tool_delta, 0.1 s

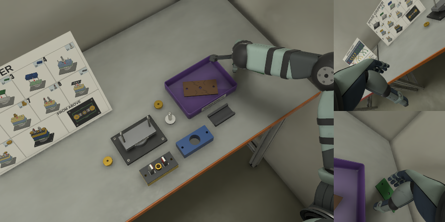R 190 974 673, 0 100 1, 24 -1 97, 66, tips 13 0 105, 18 79 105, 3 79 106, -11 79 102. L -276 867 -19, 0 100 0, 76 0 -65, 81, tips 13 10 103, 18 -89 104, 3 -89 105, -11 -90 102. Base. Camera 1039, -4 89 45, 100 5 0

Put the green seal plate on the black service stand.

R463533517499499513501t500500500i500500500m500500500r500500500 L499500500
